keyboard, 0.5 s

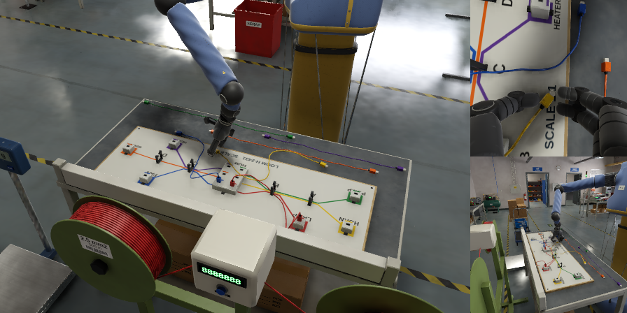R -91 1141 1410, -27 94 21, 38 -10 92, 27, tips 0 -26 158, 15 24 160, -15 24 160. Base. Camera 1184, 0 64 76, 100 0 0

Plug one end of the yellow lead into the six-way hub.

> d8 r6 s6 i8 j10 x1 B 0 0 -0.1
